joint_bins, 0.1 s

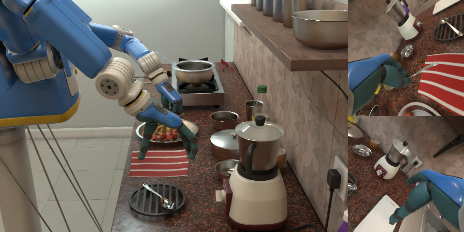R joints 10 142 -46 128 -30 6 155, 401 -463 288, 0 0 -100, 100 0 0, 96, tips 15 -12 123, 21 106 124, 4 106 125. L joints 47 62 -65 128 42 -56 39, 463 93 149, 3 4 -100, -73 68 0, 0, tips 15 -42 124, 17 -49 125, 6 -44 66. Torso joints 688. Base. Camera 347 -1350 736, 8 93 -37, 100 -9 -3

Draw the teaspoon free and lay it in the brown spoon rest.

128 128 128 128 128 128 128 255 128 128 128 128 128 128 128 128 128 120 143 133 133 127 135 132 1 128 129 128 128 128 128 128 128 128 128 128 128 128
